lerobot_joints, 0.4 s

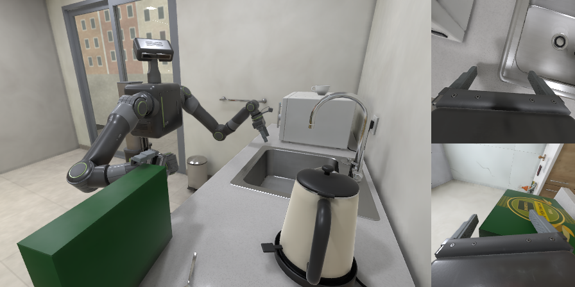R joints -4 56 117 -48 -101 151, 384 -639 1092, 12 -97 21, -24 -23 -94, 110. L joints 42 12 96 11 -109 11, 647 234 972, 45 0 -89, 0 -100 0, 110. Torso joints 704. Camera 712 -1007 1342, -28 90 -32, 95 30 -1
{"right_j1.pos": -3.7, "right_j2.pos": 55.5, "right_j3.pos": 116.6, "right_j4.pos": -47.9, "right_j5.pos": -101.0, "right_j6.pos": 150.7, "right_grip.pos": 100, "left_j1.pos": 41.5, "left_j2.pos": 12.4, "left_j3.pos": 96.1, "left_j4.pos": 11.5, "left_j5.pos": -109.3, "left_j6.pos": 11.0, "left_grip.pos": 100, "t1.pos": 703.7}

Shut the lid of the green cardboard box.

{"right_j1.pos": -2.3, "right_j2.pos": 44.6, "right_j3.pos": 122.9, "right_j4.pos": -58.8, "right_j5.pos": -100.5, "right_j6.pos": 140.9, "right_grip.pos": 100, "left_j1.pos": 41.6, "left_j2.pos": 12.4, "left_j3.pos": 96.0, "left_j4.pos": 11.5, "left_j5.pos": -109.3, "left_j6.pos": 11.0, "left_grip.pos": 100, "t1.pos": 703.7}
